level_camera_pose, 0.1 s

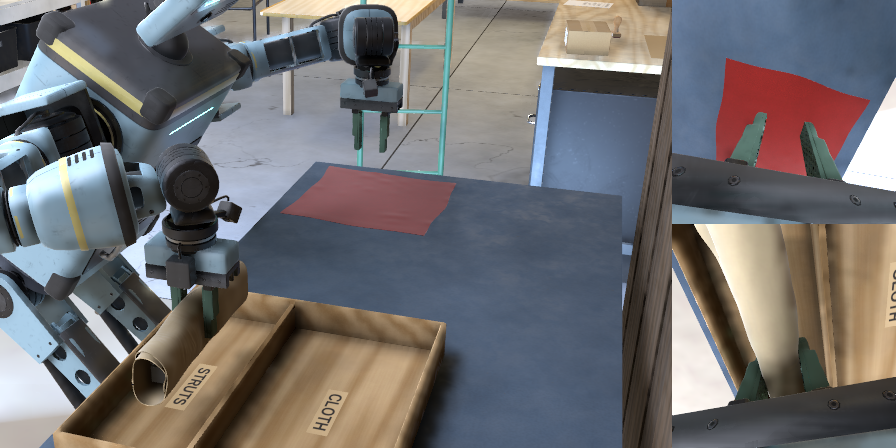R -178 586 998, 0 100 0, 96 0 -27, 29. L 72 535 1603, 0 100 -1, -95 1 30, 39. Base. Camera 1497, 0 40 92, 100 -1 0
R456647500500600500596500473029 L518634651500600499405501530039 B500500500

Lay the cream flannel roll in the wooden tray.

R457650499500600500596500473019
